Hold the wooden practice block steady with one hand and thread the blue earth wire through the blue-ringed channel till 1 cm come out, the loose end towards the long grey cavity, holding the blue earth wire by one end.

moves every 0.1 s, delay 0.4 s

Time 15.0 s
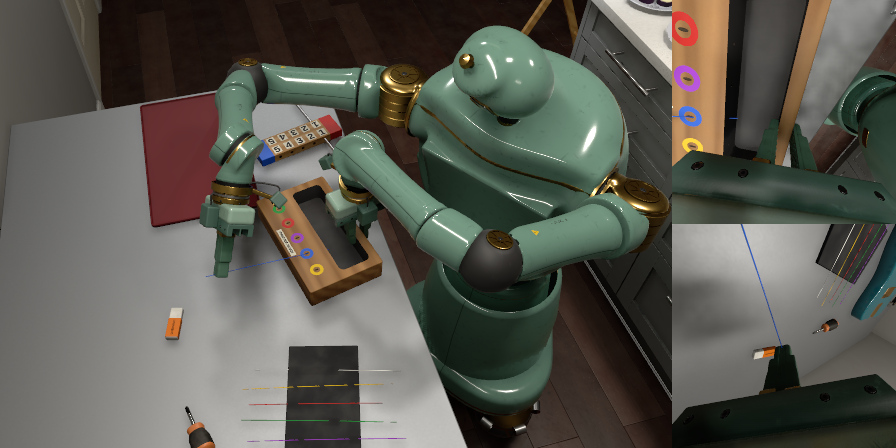C550 R450729414484576437552452429000e456707518 L510747447500600500589500545017e556692391

hold
hold
L501500500500500500500
R501496503 L501495500
R502489508 L501487500
R505480516 L501475501
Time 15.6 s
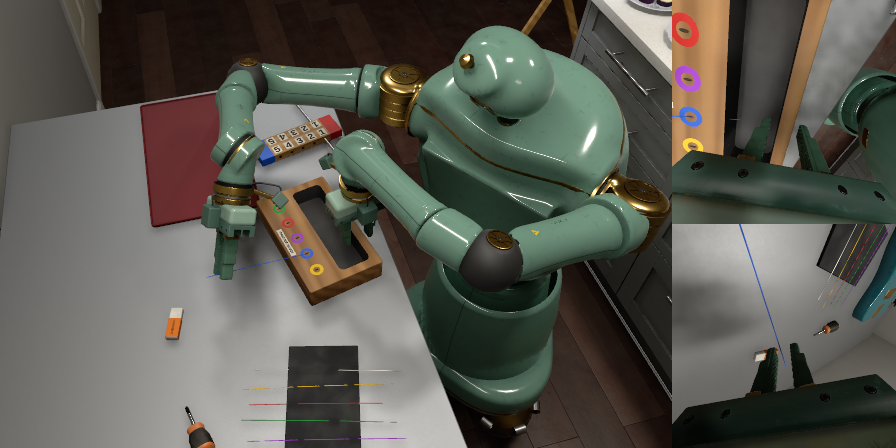C550 R450730414484576437552452429030e456707518 L510747447500600500589500545045e556692391

R507472522 L503466501
R508467525 L505460501
R510465525 L508458500
R510470522 L509463501
R508476517 L508472501e506486502
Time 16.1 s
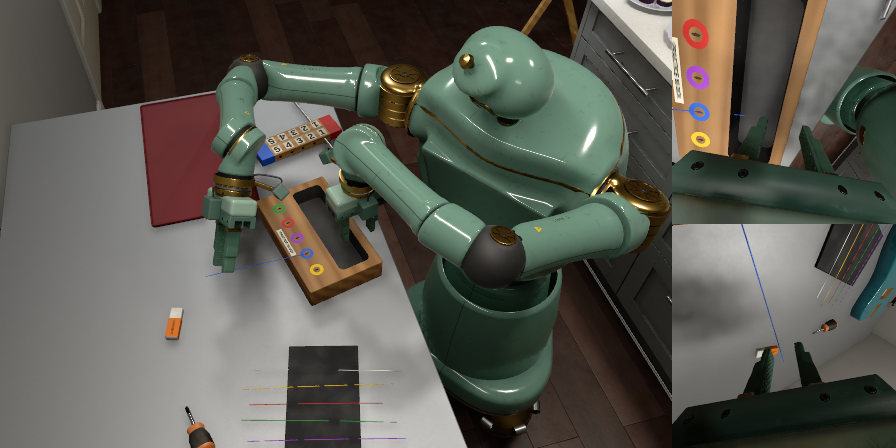C550 R451724418484576437552452429030e456704522 L510740447500600500589500545045e558686392

R505484511 L506482501
R503493505
L501498500
hold
hold
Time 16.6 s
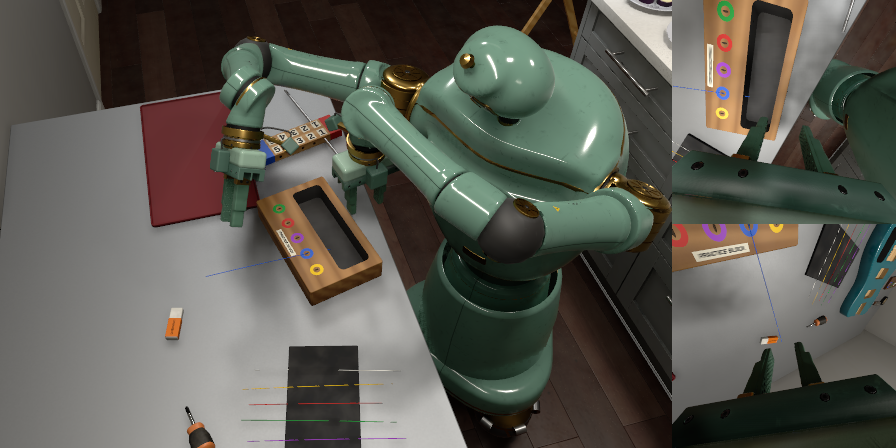C550 R456710429484576437552452429030e458700528 L513722447500600500589500545045e561677393

hold
hold
hold
hold
hold
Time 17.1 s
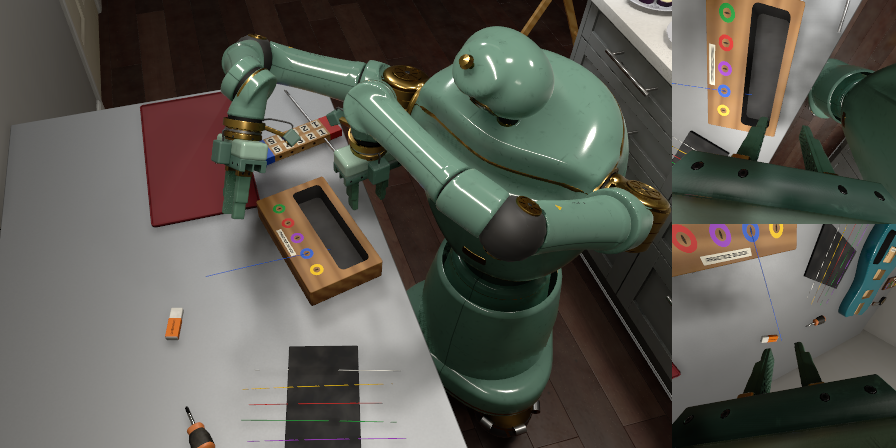C550 R456709430484576437552453429030e458700528 L513721447500600500589500545045e561676394

hold
hold
hold
hold
hold
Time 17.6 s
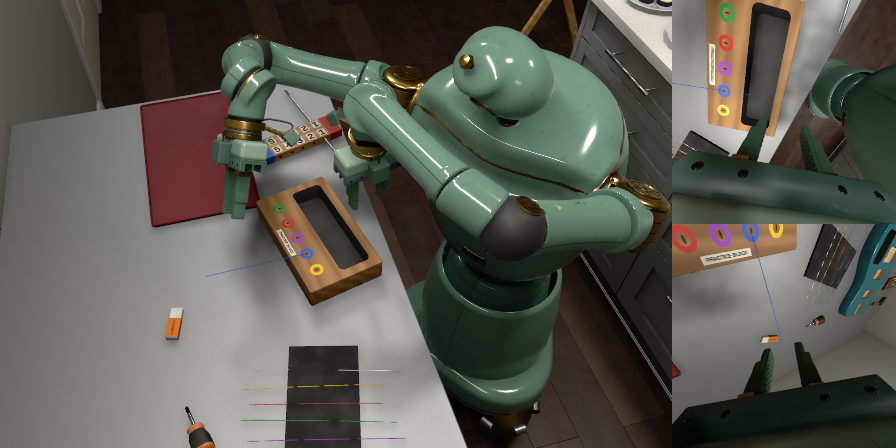C550 R456709430484576437552453429030e458700528 L513721447500600500589500545045e561676394

done
